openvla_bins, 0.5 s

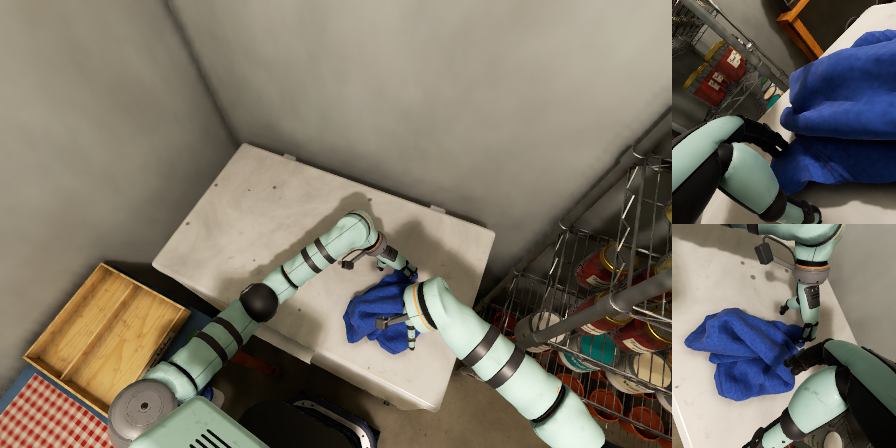R 154 209 731, 5 80 59, 9 -60 80, 81, tips 13 -10 103, 18 89 104, 3 90 105. L 158 130 941, 16 50 85, -92 -23 31, 64, tips 12 -1 104, 18 -78 106, 4 -77 105. Base. Camera 966, -8 -47 -88

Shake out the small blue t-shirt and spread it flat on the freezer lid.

128 128 128 128 128 128 255 128 128 128 128 128 128 128 128 128 129 133 137 128 128 128 200 128 128 128 128 128 128 128 128 128 128 128 128
